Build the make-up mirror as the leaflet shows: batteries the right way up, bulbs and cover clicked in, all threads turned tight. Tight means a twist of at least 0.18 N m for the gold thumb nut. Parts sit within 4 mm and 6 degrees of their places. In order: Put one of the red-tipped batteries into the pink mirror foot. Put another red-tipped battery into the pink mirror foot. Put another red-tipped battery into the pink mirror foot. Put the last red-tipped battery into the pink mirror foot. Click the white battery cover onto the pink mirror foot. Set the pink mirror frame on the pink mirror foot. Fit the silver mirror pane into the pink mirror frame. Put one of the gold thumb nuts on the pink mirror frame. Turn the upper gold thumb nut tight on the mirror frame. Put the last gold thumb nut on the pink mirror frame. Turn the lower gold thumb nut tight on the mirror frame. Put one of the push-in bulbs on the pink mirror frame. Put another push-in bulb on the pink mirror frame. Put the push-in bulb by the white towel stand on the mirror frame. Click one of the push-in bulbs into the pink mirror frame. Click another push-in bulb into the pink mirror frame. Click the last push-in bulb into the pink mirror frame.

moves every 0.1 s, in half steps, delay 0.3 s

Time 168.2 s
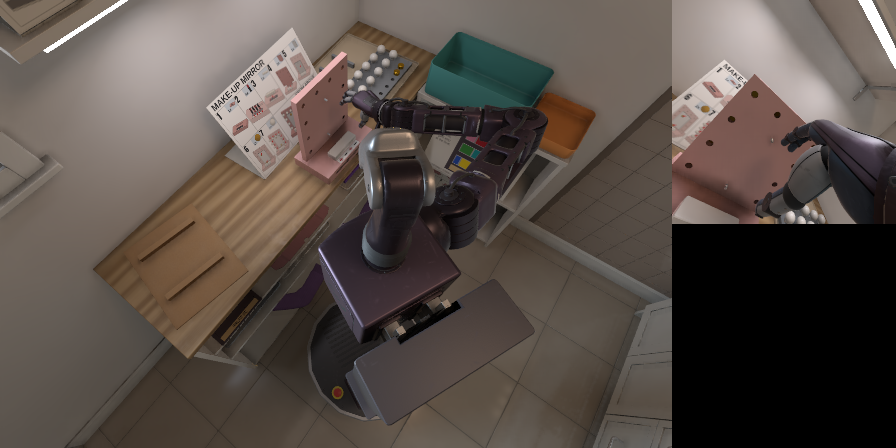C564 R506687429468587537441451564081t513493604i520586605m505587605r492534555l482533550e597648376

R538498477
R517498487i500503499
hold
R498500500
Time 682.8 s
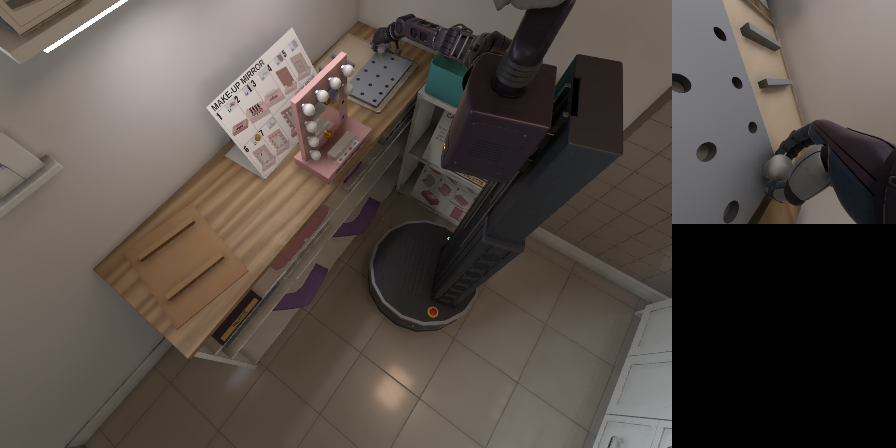C564 R534741567515590540406500533028t513518604i520558605m506558605r492534553l482533548e582679489

hold
Rt500511498r500500498l500500498
hold
hold
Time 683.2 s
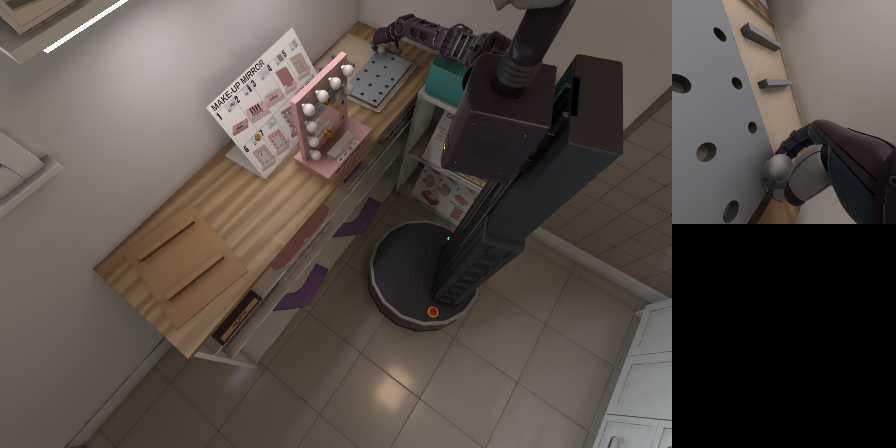C564 R534740567515590540406500533027t513518604i520558605m506558606r492534551l483533546e582679489

R500490496t500512498i500494499r500501498l500501499
R500484496
R500482496m499493498
R500480496r500501499l500501499
R500476498
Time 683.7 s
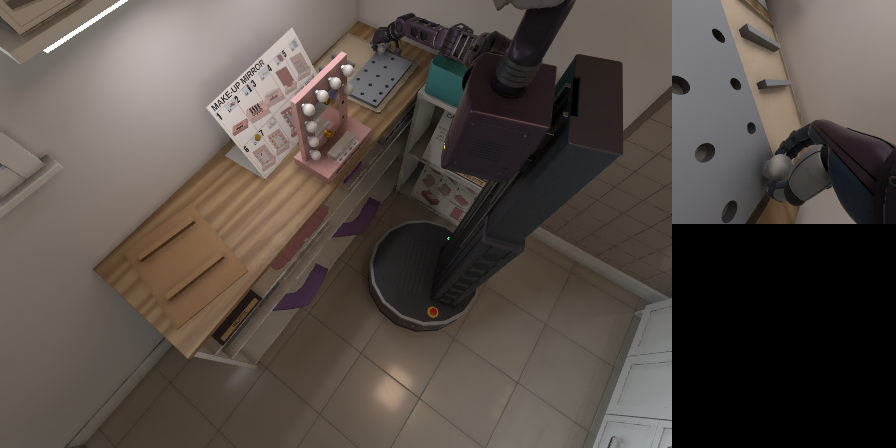C564 R534739567514590540406500533027t513518604i520558605m506558606r492535548l482533544e583679489

R500474498
R500482496
R500492496
hold
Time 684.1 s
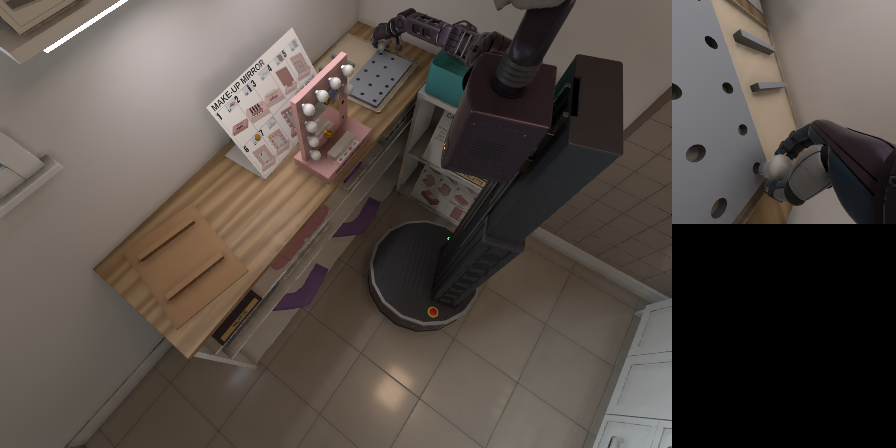C564 R534735567515590540406500533027t513518604i520557605m505558606r492535547l482534543e586677490

hold
R498474494502500500500
R499454486506498502500
R497452462514492505500
R493462437523486508500t501514497i499494498r499501499l500501500
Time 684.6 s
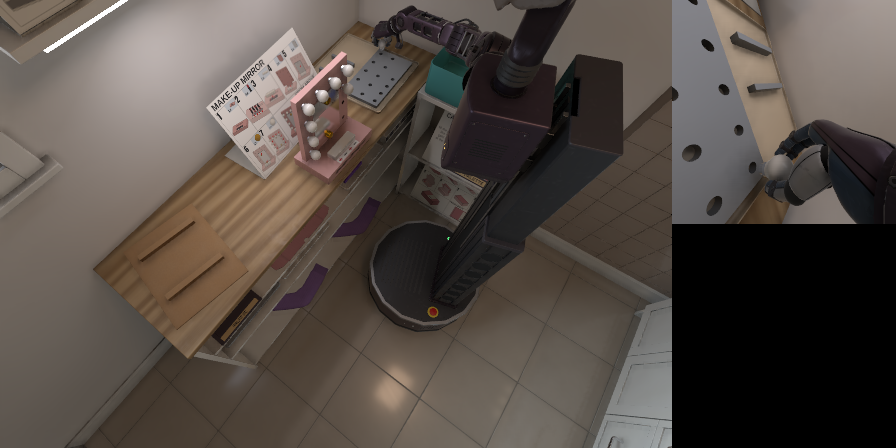C564 R534734567515590540406500533027t513518604i520557605m505558606r492535547l482534543e588676491

R488478421527482508500t501515496m500492497e579516472
R487490415529480510500t501516496i499493498e564542455
R489496419531480511500
R488498421531480509500
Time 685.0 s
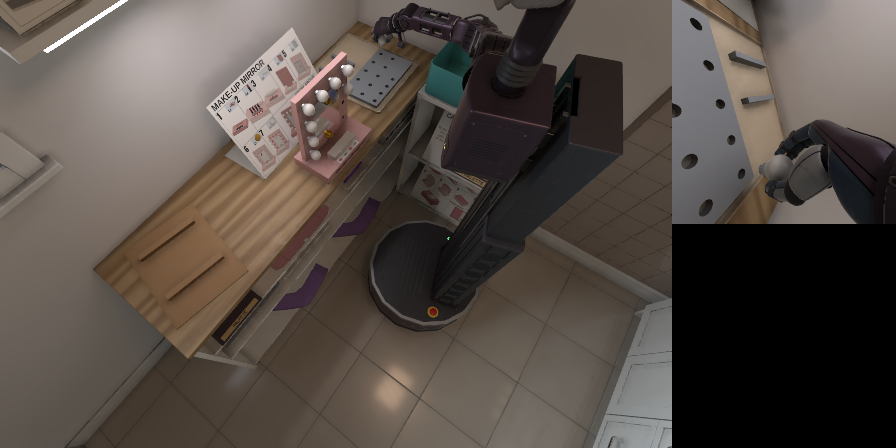C564 R533724558508585552404493526027t513518604i520557605m505558606r491536547l482535543e604675488

R490498421531480509500
R490498421531482511500
R488498421531482511500
R488498421531480509500
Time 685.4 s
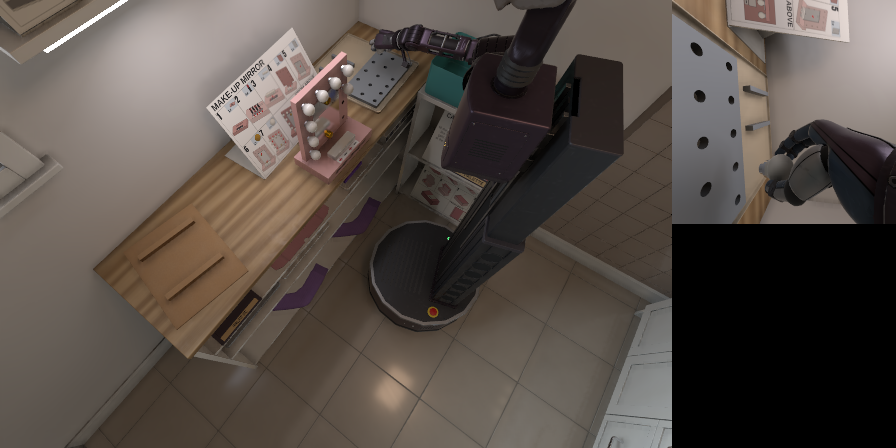C564 R529723542493571570402482509027t513518604i520557605m505558605r491536547l482535543e613687475

R488498421531480509500
R488498421533480509500
R488498423531482509500
R488498425531482511500
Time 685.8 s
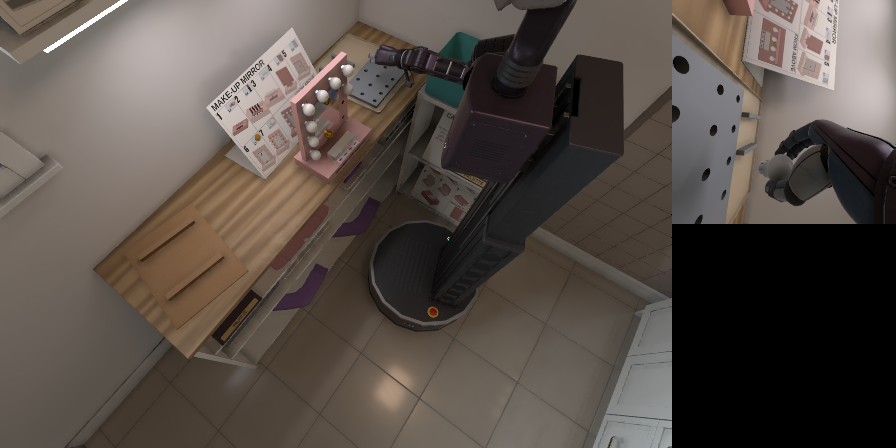C564 R527721526478553582404475490027t513518604i520557605m505558605r491536547l482535543e618698459

R488500423531480511500
R488500425531480509500
R486498425531480509500
R486498425529480508500
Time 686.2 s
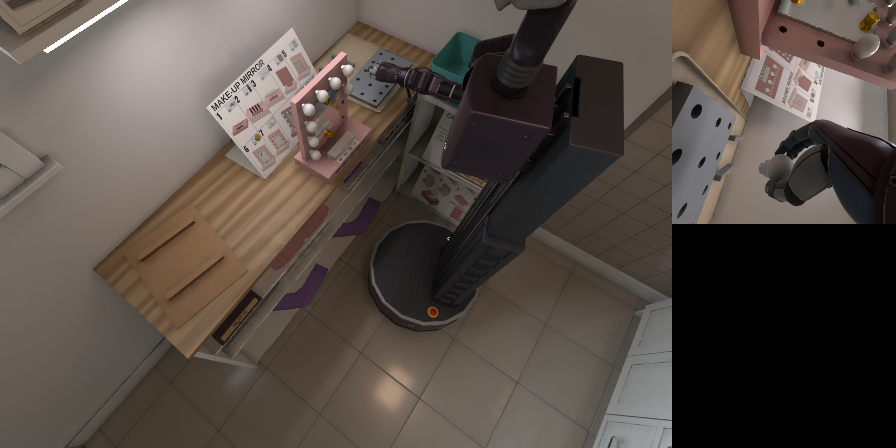C564 R524720509463531588408473471027t513518604i520557605m505558605r491536547l482535543e619704443

R488500425529480508500
R488500427531480511500
R486498427531480511500
R486498427531482509500
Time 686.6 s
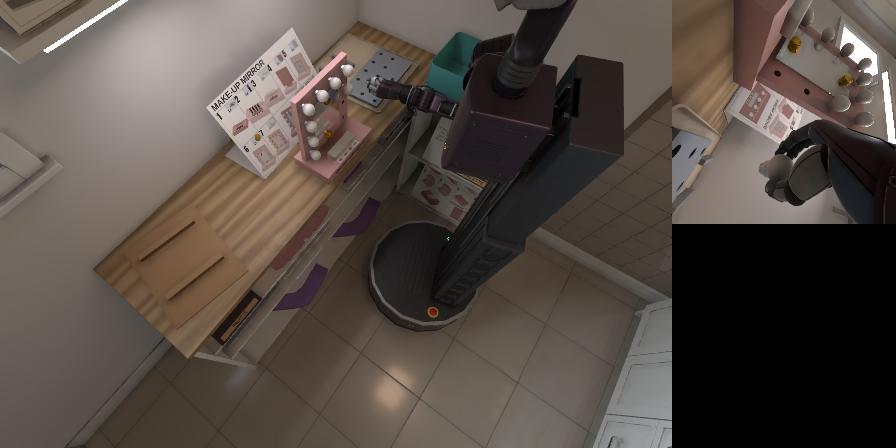C564 R521719493449508586415477452027t513518604i520557605m505558605r491536547l482535543e619707431

R486498427531482509500
R486498429531480509500
R486498429529480508500e498502494
R484498430529480510500e501500510
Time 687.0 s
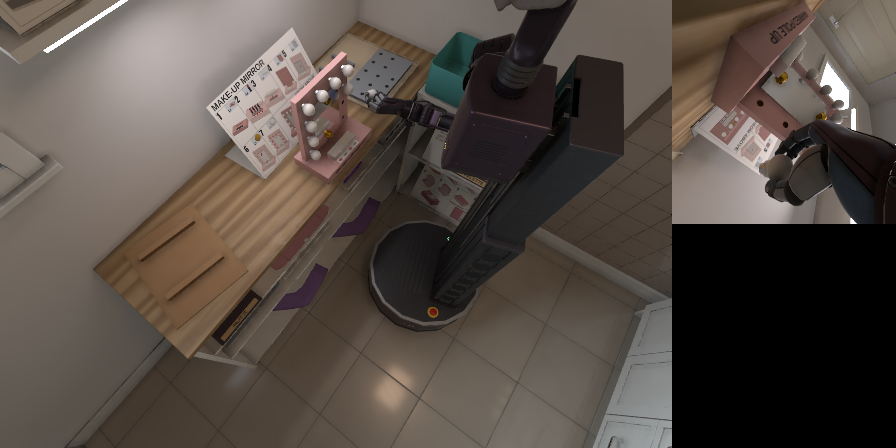C564 R519718477438485577425484436027t513518604i520557605m505558605r491536547l482535543e617709422

R472498446527482508500e492504527
R459498466526484506500e478508542
R452498498516490503500e471510554
R452498522e468510554
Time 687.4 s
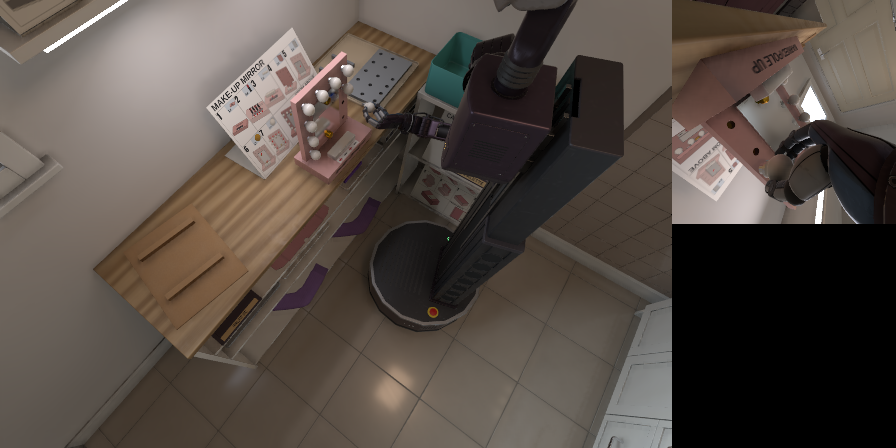C564 R515717462430465562435494424027t513518604i520557605m505558605r491536547l482535543e616709423

R460500527e469508540
R472500518
R485500509
hold
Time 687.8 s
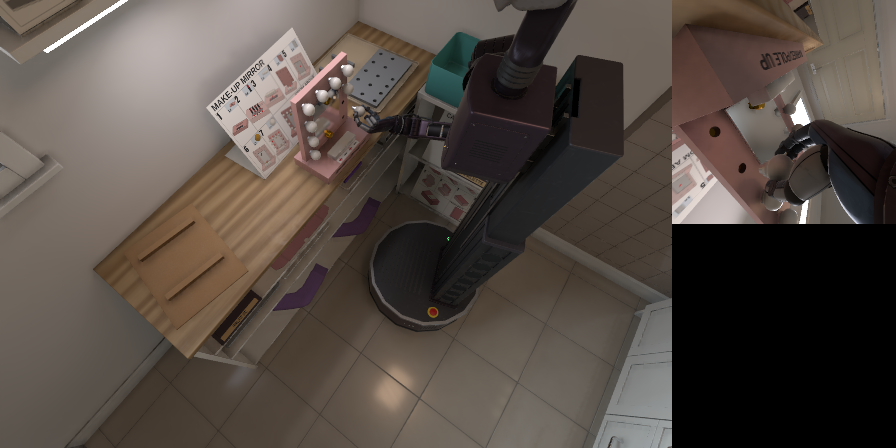C564 R506716462428457554440500420027t513518604i520557605m505558605r491536547l482535543e609711433

hold
hold
hold
hold
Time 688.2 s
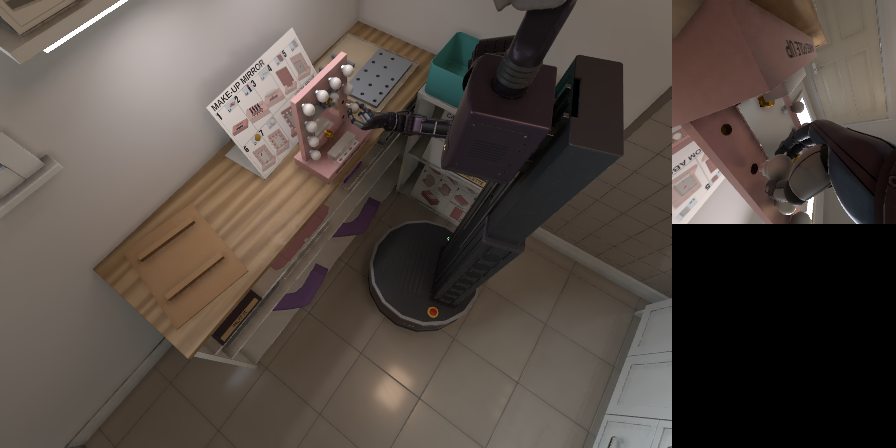C564 R503717464427458554440500420027t513518604i520557605m505558605r491536547l482535543e608712434

R498502500
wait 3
R490498503498502498500
R481494508496504498500
R479494510498502498500
R481498508t502515497i498492498m500492498
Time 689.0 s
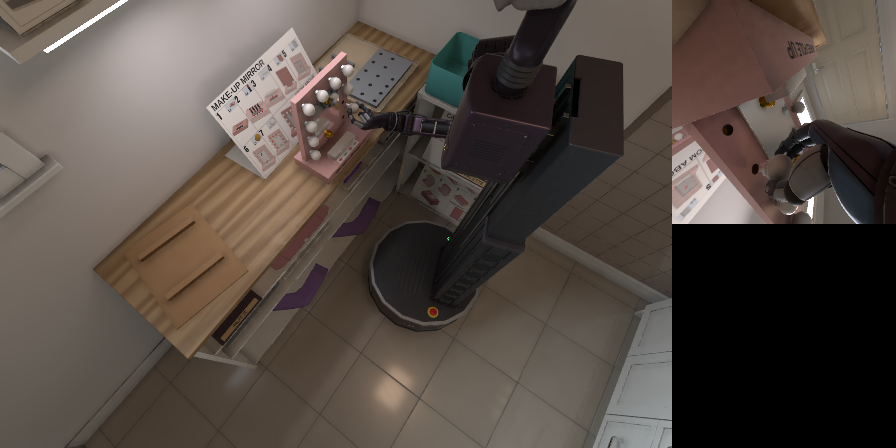C564 R503717464427458554440500420027t513518604i520557605m505558605r491536547l482535543e607712434

R488500505
hold
hold
hold
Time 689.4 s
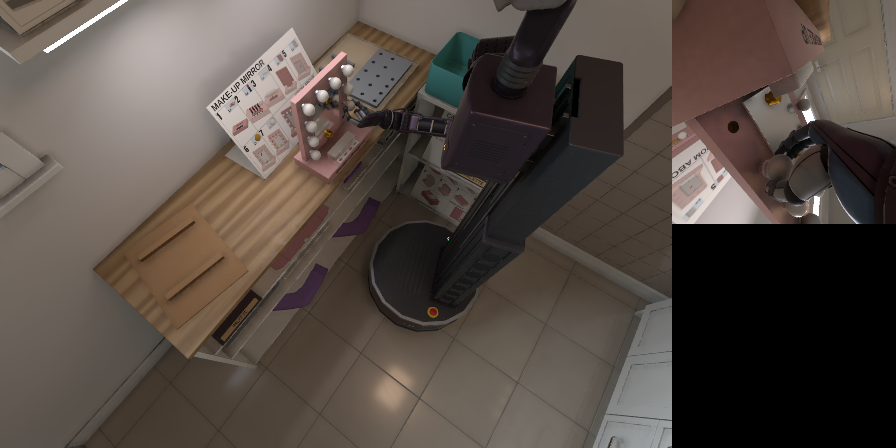C564 R499716467428459556439500421027t513518604i520557605m505558606r491536547l482535543e604712436

R496500502t500508499i499496499m500496499
R494500503t499500500i501500500m500500501
Rt500498500i500502500m500502500
Rt500496500i500504500m500504500
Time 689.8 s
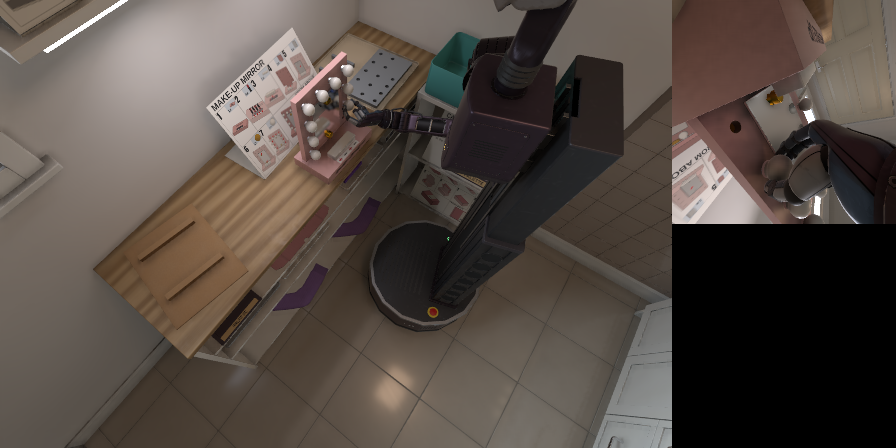C564 R499716467428459556439500421027t513517605i519557605m505557606r491536547l482535543e604712436

Rt501491500i499510500m500512499r500500501l500500501
Rt500494500i500509500m500510499r501497503l500498504
Rt500497500m500506499r500499504l500499503
Rr500498504l501498504
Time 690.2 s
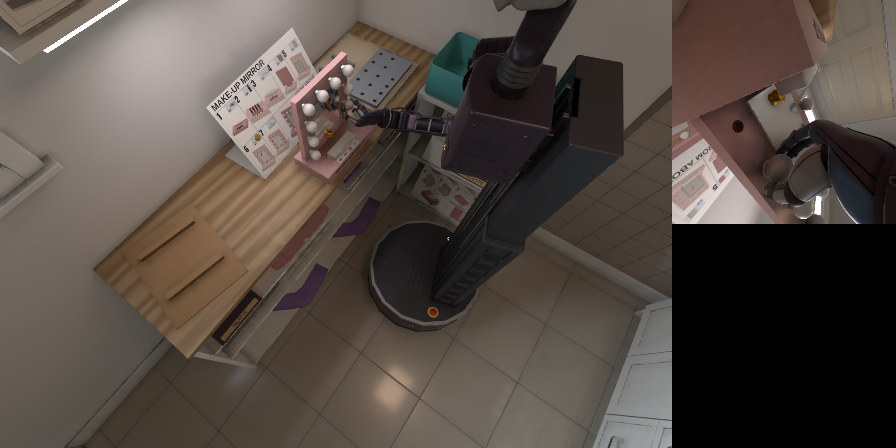C564 R498716468428460556439500421038t513513605i519562605m505563606r491536547l482535543e604712436

R500500496r500500505l500500502
R509506491
R520512482l500500501
R530516474r500500502
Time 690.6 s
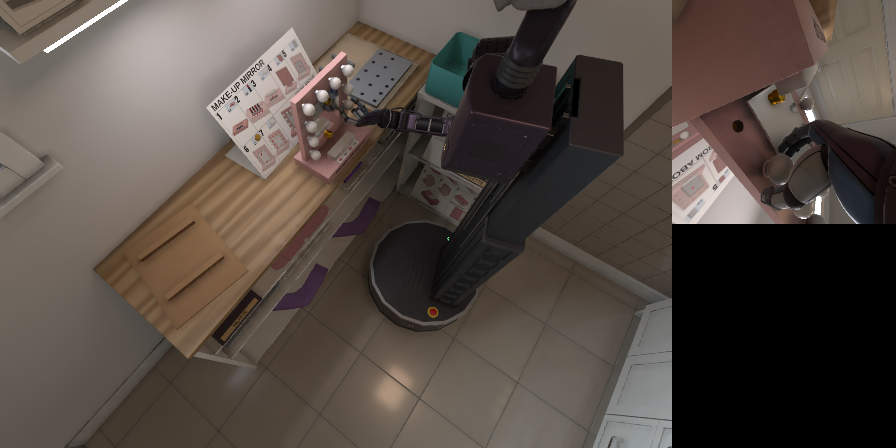C564 R498716467428460556439500421047t513509605i520568605m505569605r492534552l482533548e604712436

R534518473l501499502
R528516476
R519512484
R509508491
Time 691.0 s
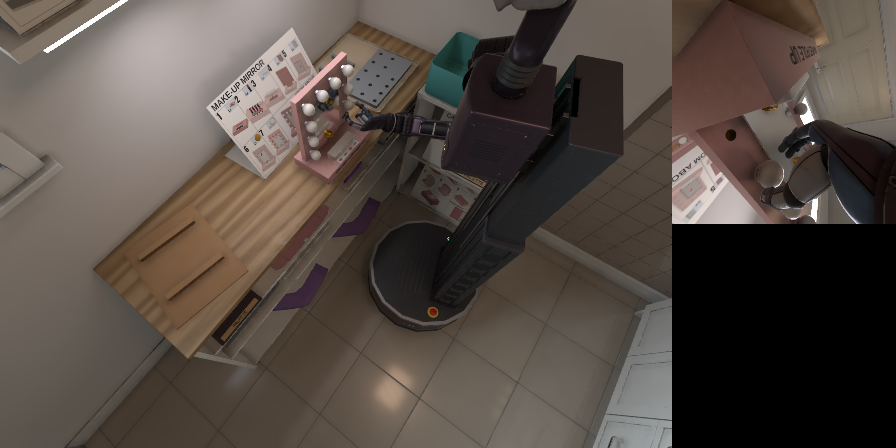C564 R505720462428460556439500421047t513509605i520568605m505569605r492534556l482533549e608712432

hold
R498500498
hold
hold
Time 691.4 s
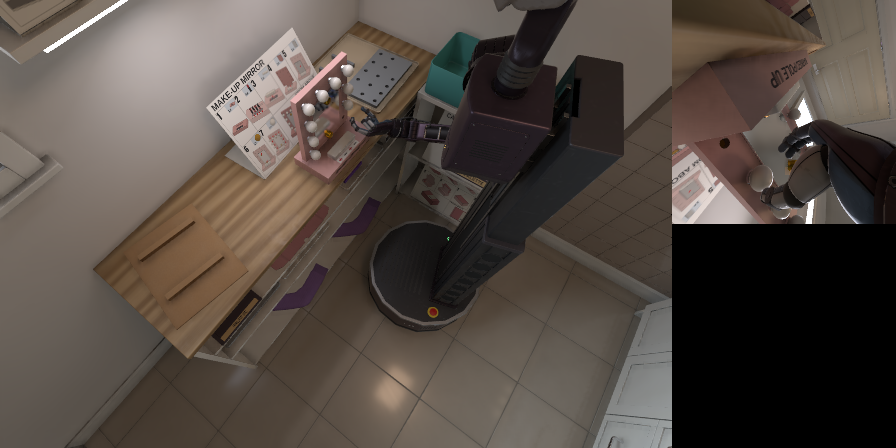C564 R507721461428459556439500421047t513509605i520568605m505569605r492534556l482533550e610711430

B494502496
B485507488
B474512480
B465517472
B456521465
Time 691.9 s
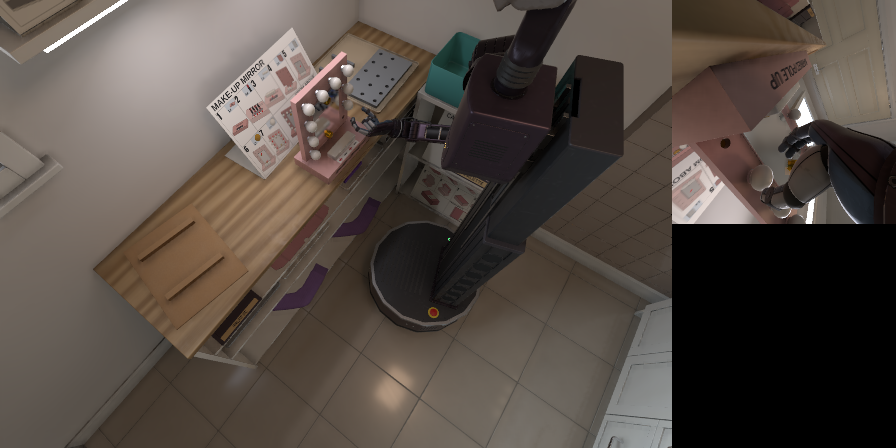C564 R510721461428460557438500422047t513509605i520568605m505569605r492534556l482533550e613711427

B449524460
B445527456
B442529454
B442529453
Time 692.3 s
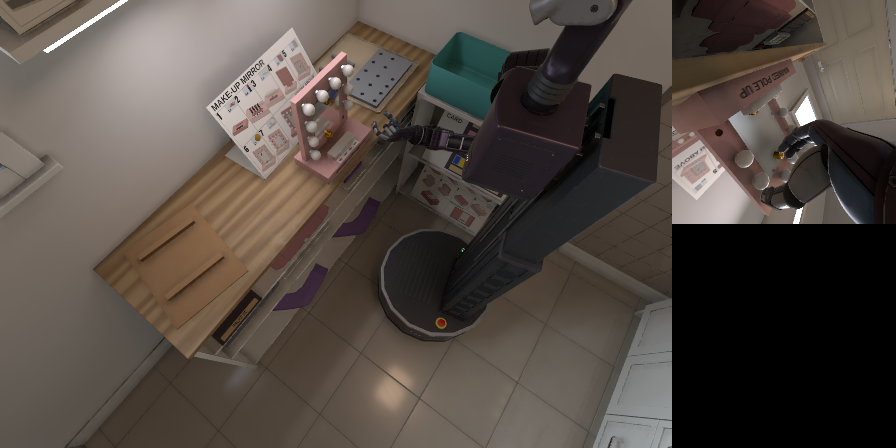C564 R533721453435460564430500428047t513509605i520568605m505569605r492534556l482533550e632711410

B442528454
B446526457
B450524460
B456521465
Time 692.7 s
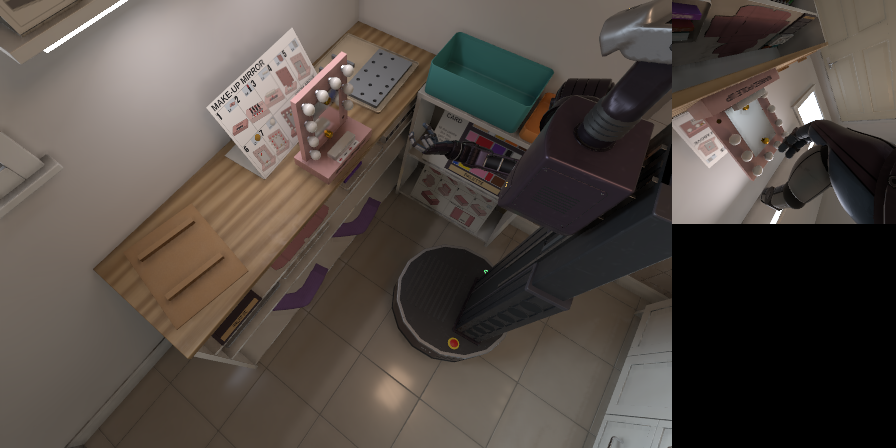C564 R563721439444459572421500439047t513509605i520568605m505569605r492534556l482533550e655711383

B464517472
B474512480
B484507487
hold
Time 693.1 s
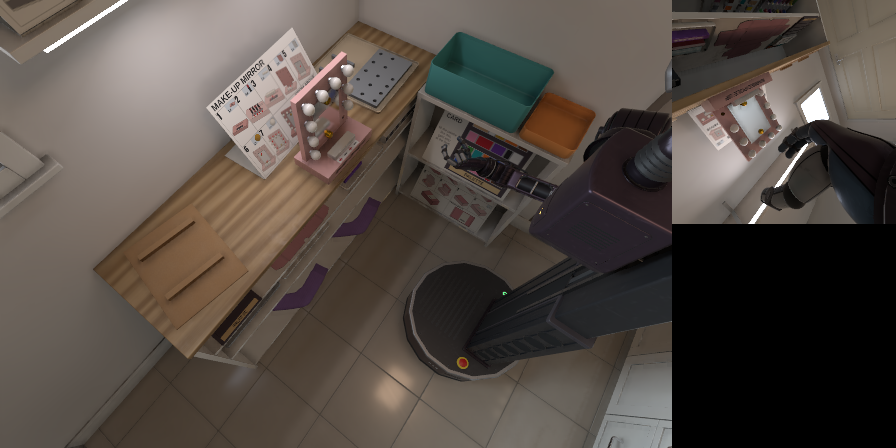C564 R585721425452459578415500448047t513509605i520568605m505569605r492534556l482533550e670711360

hold
hold
hold
hold
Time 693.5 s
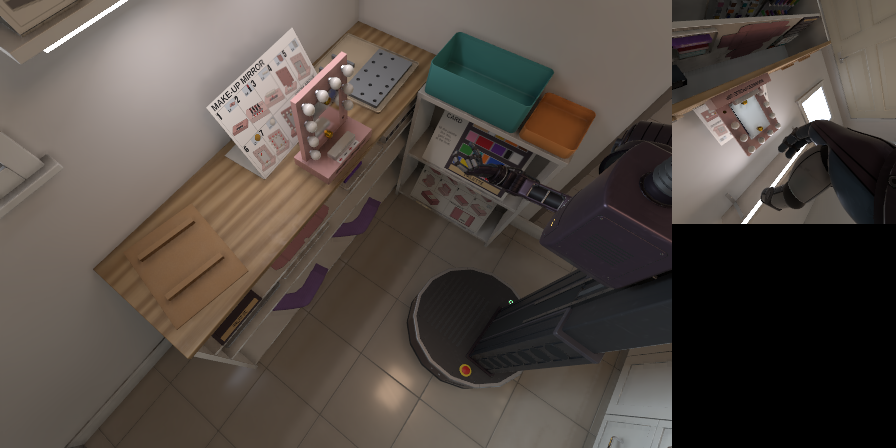C564 R589721423454460579414500450047t513509605i520568605m505569605r492534556l482533550e672711355

hold
hold
hold
R511510507488500499500
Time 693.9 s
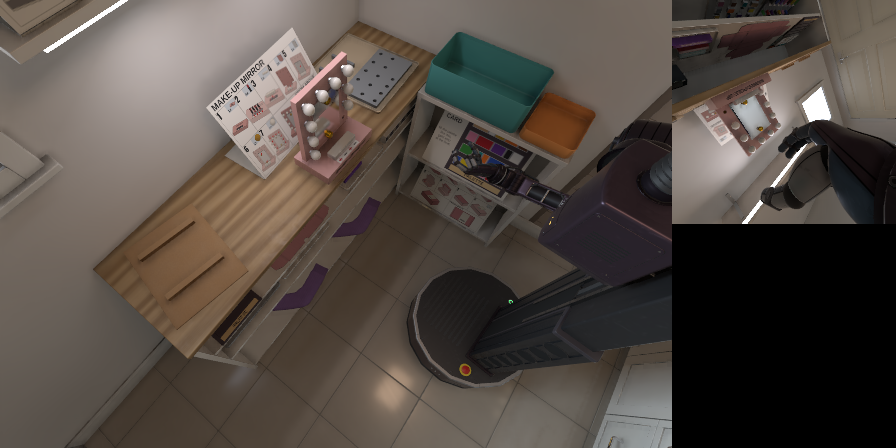C564 R589721423454459579414500450047t513509605i520568605m505569605r492534556l482533550e673711355

R527518514478498500500
R539524519470498500500
R540526523466498499500
R540528523466498499500
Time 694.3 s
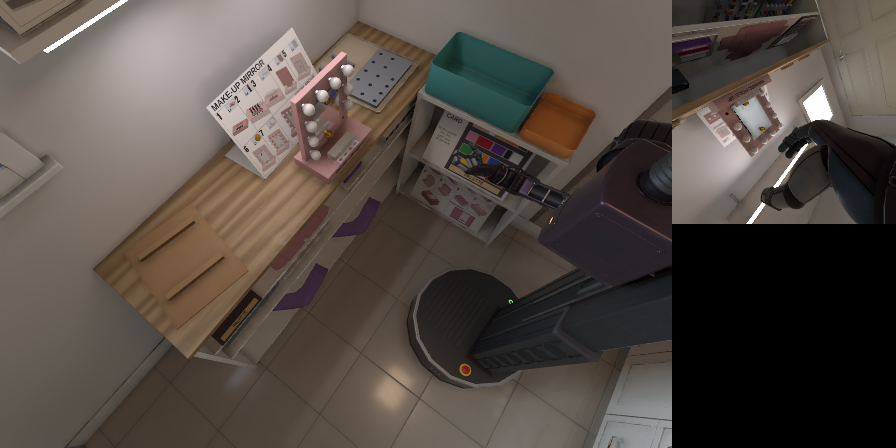C564 R592723424454466582414496449047t513509605i520568605m505569605r492534556l482533550e675710356

R540528523466498499500
R540528523466498497500
R540528525466498497500
R540528525466498499500
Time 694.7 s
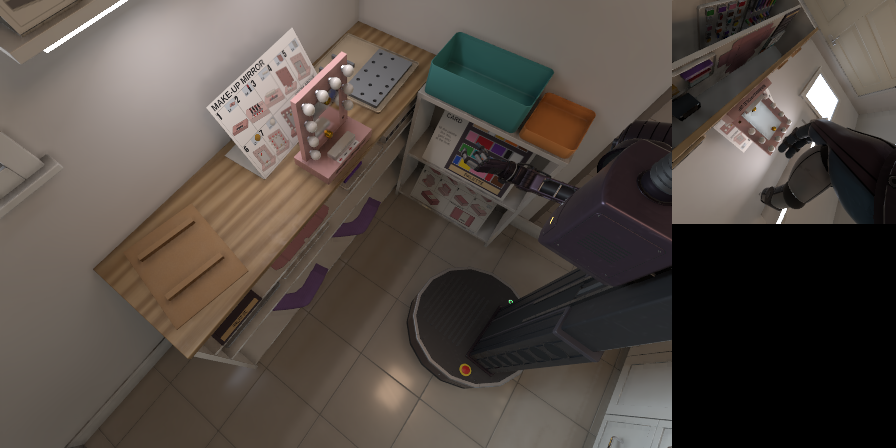C564 R601730430452488587415484451047t513509605i520568605m505569605r492534556l482533550e682707360

R540528525466500499500
R540528525466500499500
R538526525466498499500
R532522521472498500500
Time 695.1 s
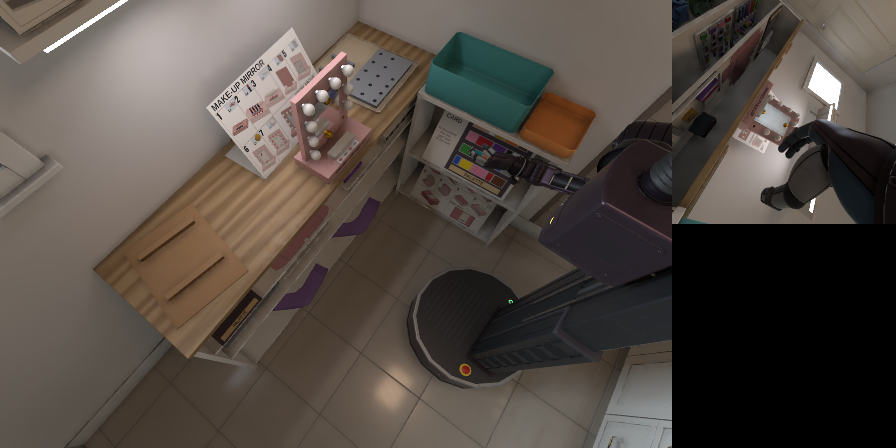C564 R610736435451510586415472455047t513509605i520568605m505569605r492534556l482533550e689702366

R525518516478498498500
R513510507488500499500
R504502502
hold
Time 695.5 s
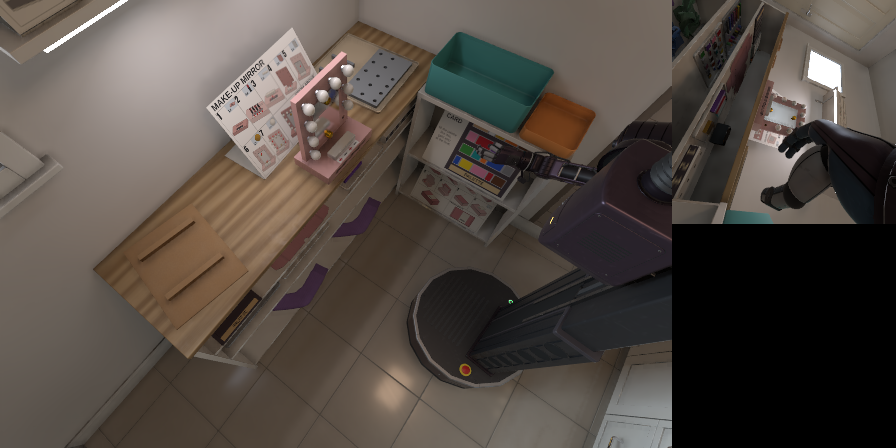C564 R617742440450528582416464460047t513509605i520568605m505569605r492534556l482533550e694698373

R498500500
hold
R498504500
R498510500e502508504
R498516498e504516502
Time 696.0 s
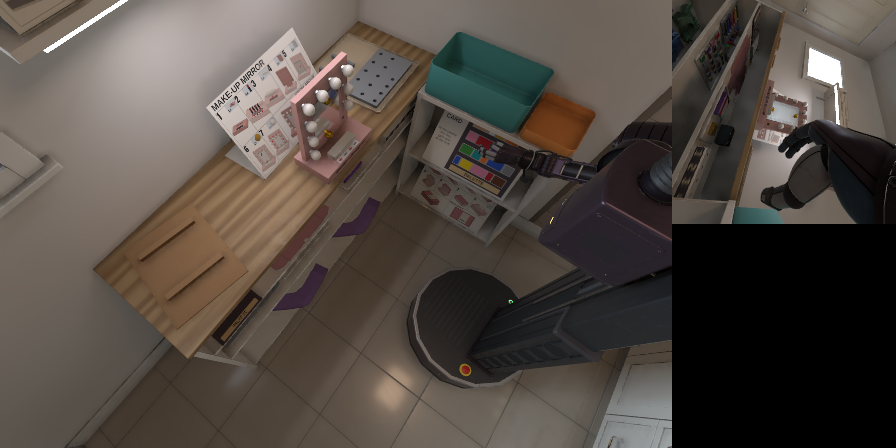C564 R618742440450530581415463461047t513509605i520568605m505569605r492534556l482533550e694698373

R498522500e502524500
R498528500e500530500
R498536500e500536502
R498544498e500542502
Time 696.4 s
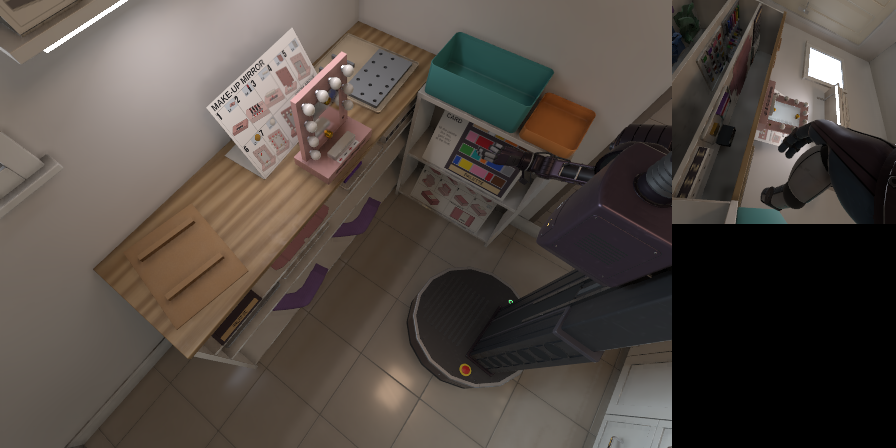C564 R618746440450530581415463461047t513509605i520568605m505569605r492534556l482533550e694701373

R498548500e498544502
R498552500e494548502
R498550500e496546500
R498546498e498544500
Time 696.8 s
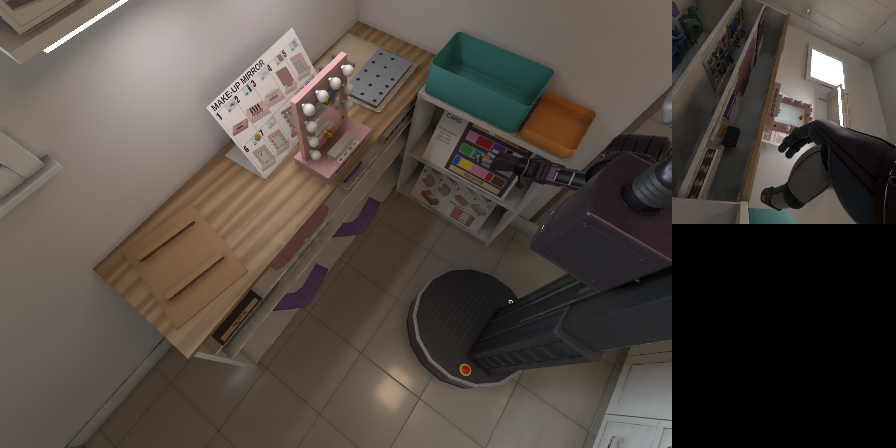C564 R618755440450530581415463461047t513509605i520568605m505569605r492534556l482533550e694709374

R498544498e500542500
R498542500e500542500
R498540500e500540500
R498540500e502540500
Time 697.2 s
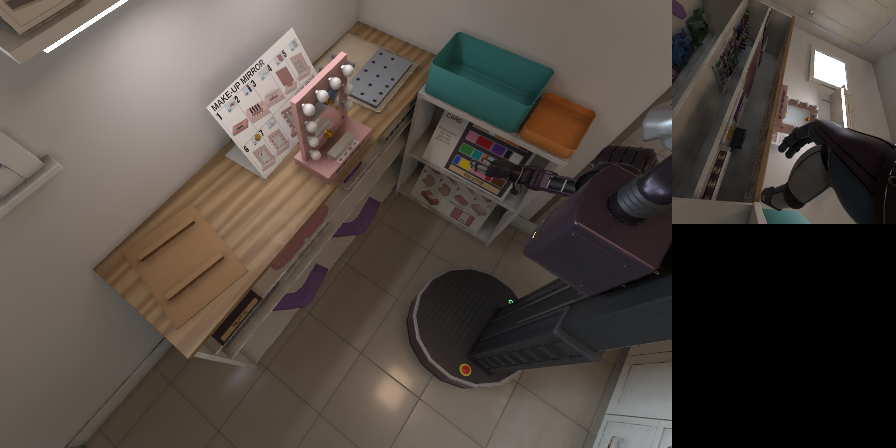C564 R618765440450530581415463461047t513509605i520568605m505569605r492534556l482533550e693719373

R498540500e502542500
R498544500e500542500
R498542498e500542500
R498540498e502540500
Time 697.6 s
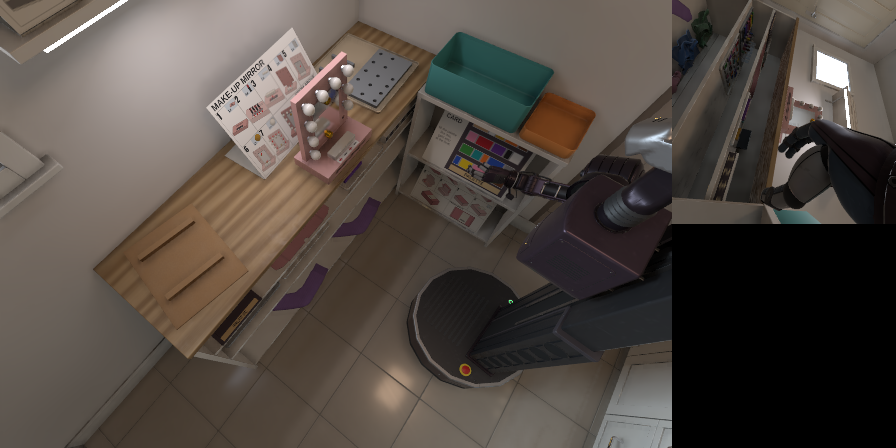C564 R618774440450530581415463461047t513509605i520568605m505569605r492534556l482533550e693728374

R500538500e502540500
R500540500e502540500
R498544500e500542500
R498544500e500544500
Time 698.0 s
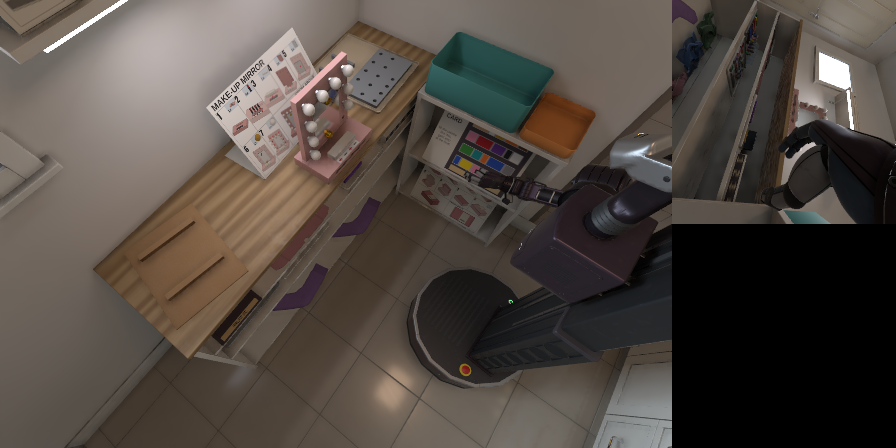C564 R618783440450530581415463461047t513509605i520568605m505569605r492534556l482533550e693737373

R498544500e500544500
R498542498e502542500
R498544500e500542500
R500542500e500542500
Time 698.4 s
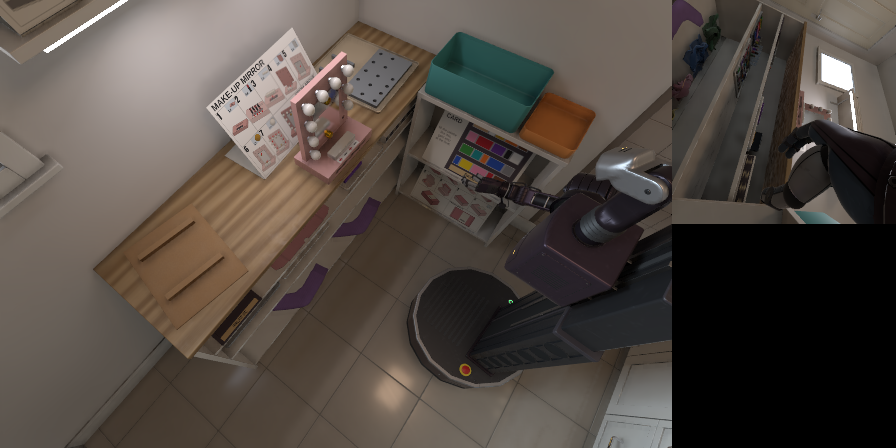C564 R618792440450530581415463461047t513509605i520568605m505569605r492534556l482533550e693746373

R500540500e502540500
R498542498e500542500
R498544500e498542500
R498540500e500540500
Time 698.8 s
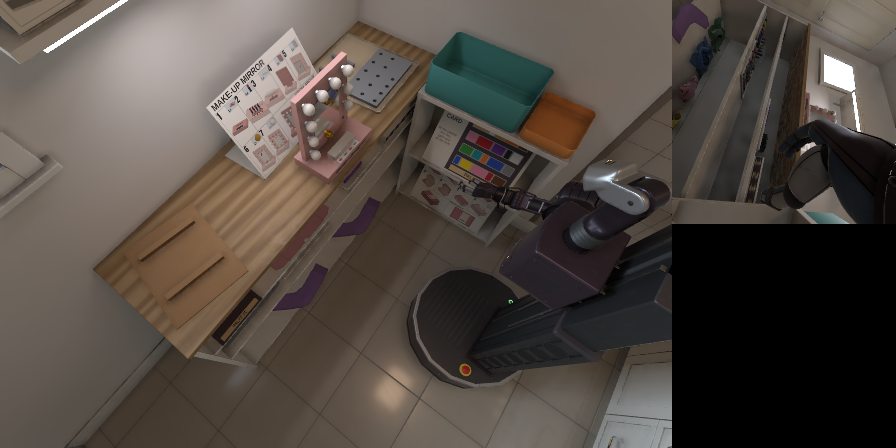C564 R618801440450530581415463461047t513509605i520568605m505569605r492534556l482533550e693755374

R498540500e500540500
R498540500e502540500
R500542500e500542500
R500542500e500542500
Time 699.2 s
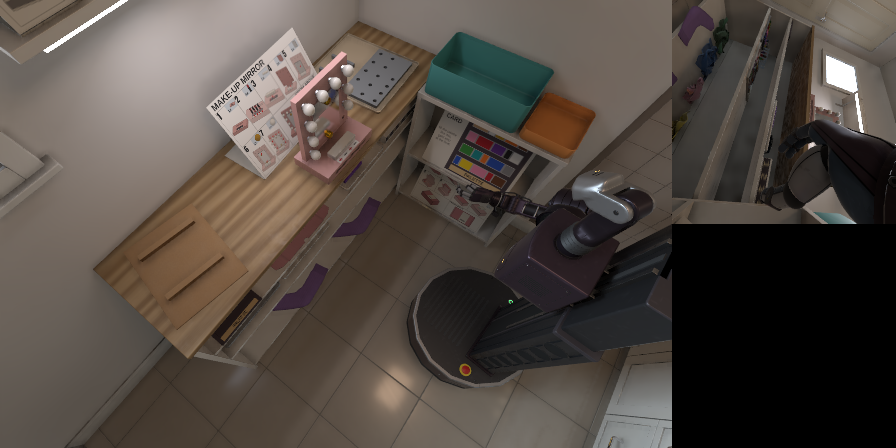C564 R618810440450530581415463461047t513509605i520568605m505569605r492534556l482533550e693764374

R498540498e502540500
R498540500e502542500
R500542500e500544500
R500542500e500542500
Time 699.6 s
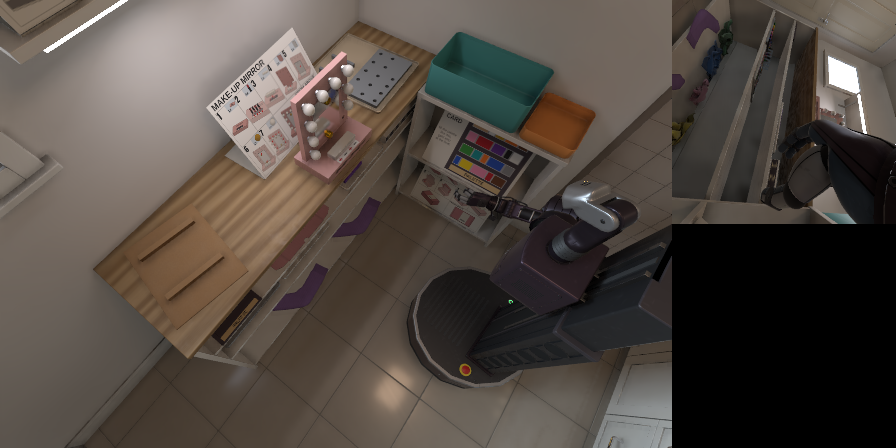C564 R618819440450530581415463461047t513509605i520568605m505569605r492534556l482533550e693773374

R498542498e500542500
R498544500e500542500
R498540500e502540500
R498534500e506538500
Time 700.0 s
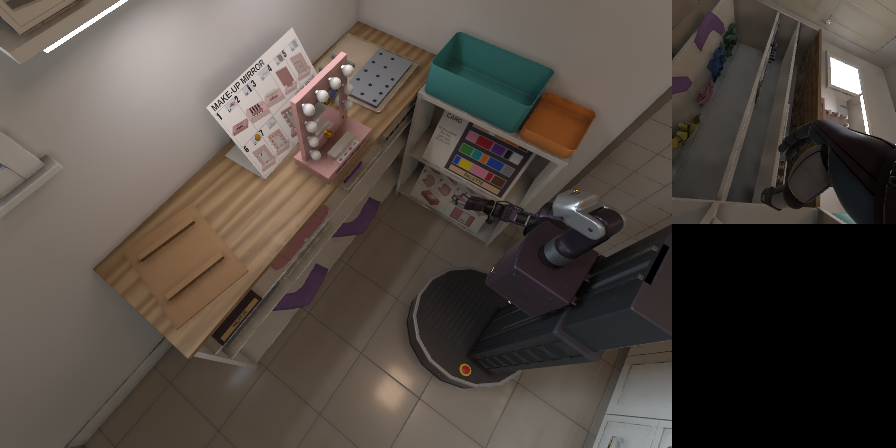C564 R618828440450530581415463461047t513509605i520568605m505569605r492534556l482533550e693782373

R500526500e508532499
R500518500e504522498
R498512500e500514500
R498506500e498506500
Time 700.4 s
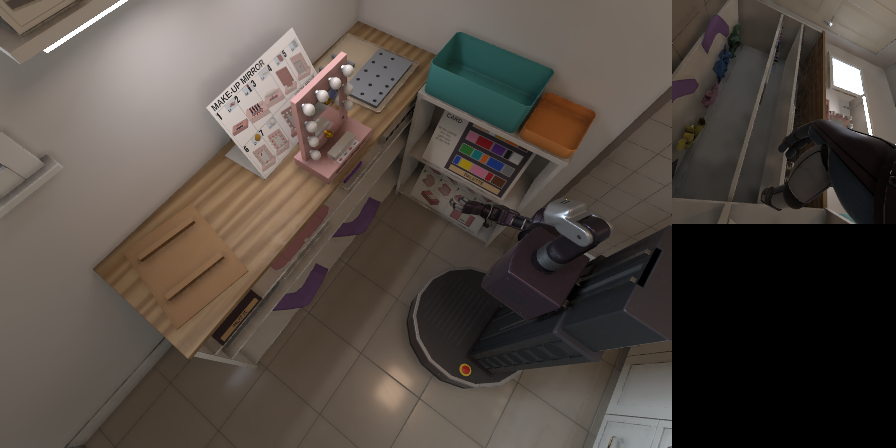C564 R618836440450530581415463461047t513509605i520568605m505569605r492534556l482533550e694791373

hold
hold
R498502500
R498508500e500506500
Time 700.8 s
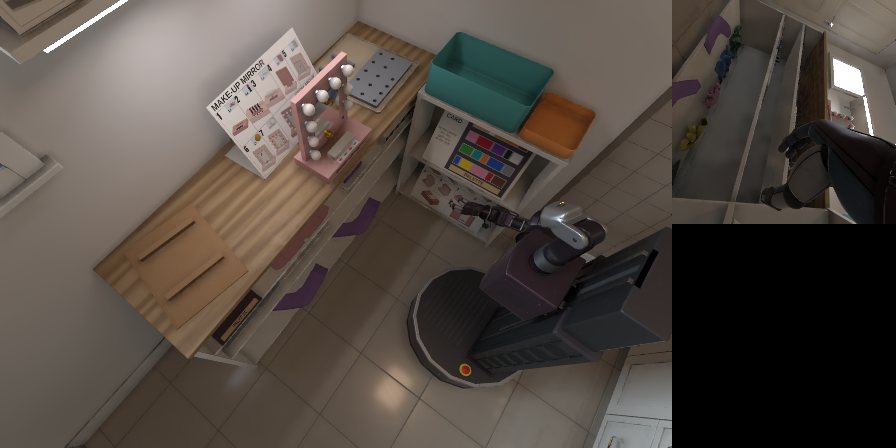C564 R618837440450530581415463461047t513509605i520568605m505569605r492534556l482533550e694792373

R500514500e500514500
R500522500e502522500
R500530498e502530500
R498538500e500538500
R498542500e498542500
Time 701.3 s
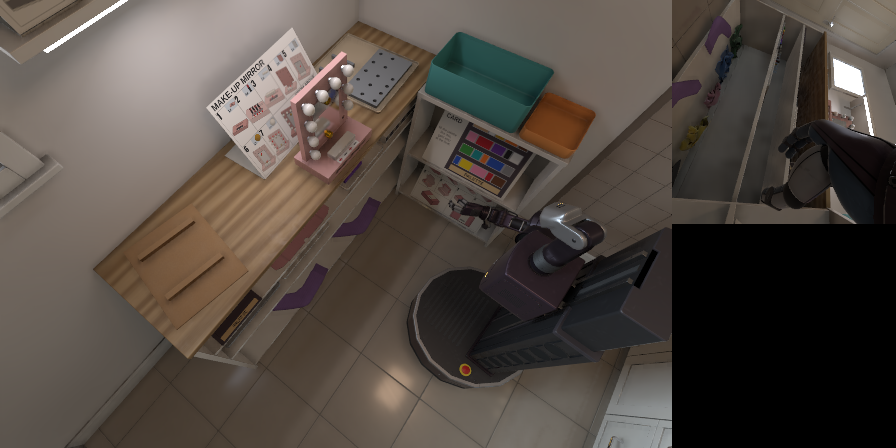C564 R618839440450530581415463461047t513509605i520568605m505569605r492534556l482533550e694795373

R500550500e496546502
R500554500e494548502
R498550500e496546502
R498544498e500544500
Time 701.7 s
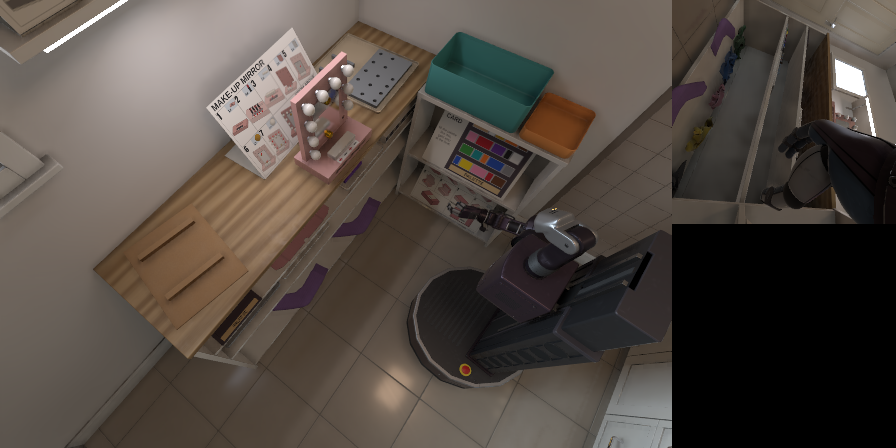C564 R618848440450530581415463461047t513509605i520568605m505569605r492534556l482533550e694804373

R500544498e500544500
R500544500e500544500
R498544500e500544500
R500544500e500544500
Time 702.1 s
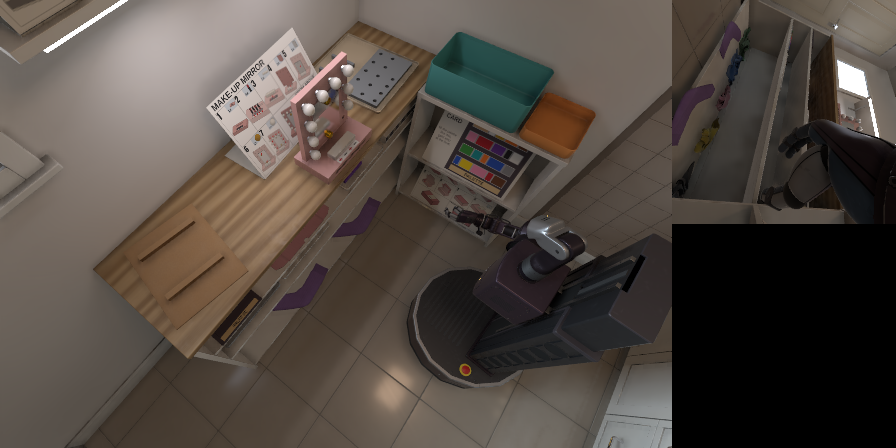C564 R618858440450530581415463461047t513509605i520568605m505569605r492534556l482533550e693814373

R500542500e500542500
R500540500e502542500
R498542500e500542500
R500542500e500542500
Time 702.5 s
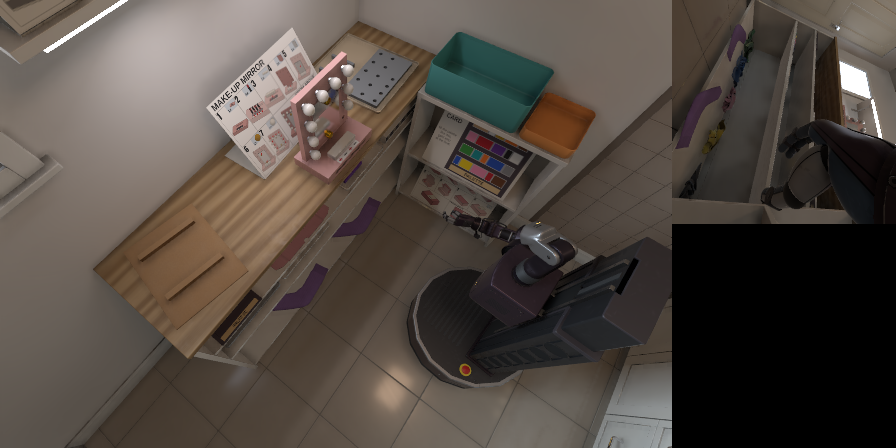C564 R618868440450530581415463461047t513509605i520568605m505569605r492534556l482533550e693823373

R500540500e500542500
R500542500e500542500
R498544500e500542500
R498544500e498544500
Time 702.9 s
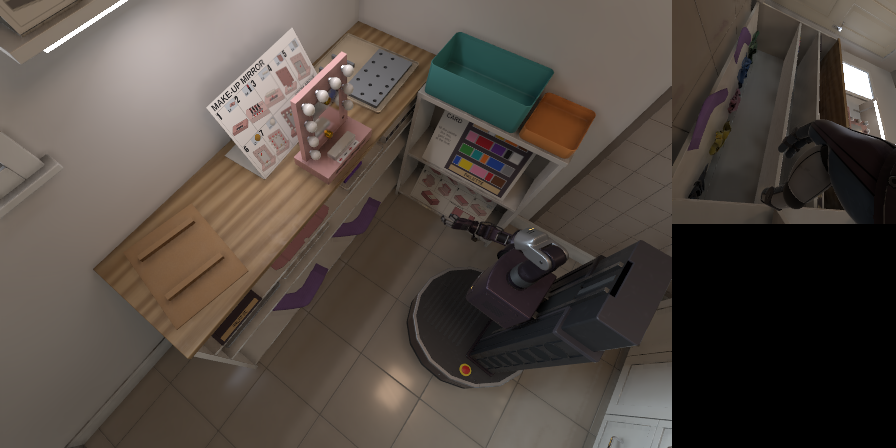C564 R618877440450530581415463461047t513509605i520568605m505569605r492534556l482533550e693832373

R500542500e500542500
R500540500e502540500
R500542498e502542500
R498544498e500542500
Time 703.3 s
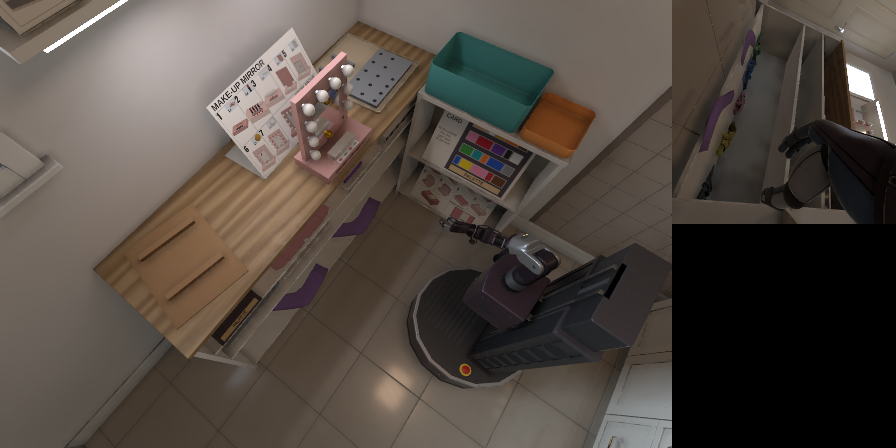C564 R618886440450530581415463461047t513509605i520568605m505569605r492534556l482533550e693841373

R498544500e498544500
R500540500e500542500
R500540500e502542500
R500542500e502542500
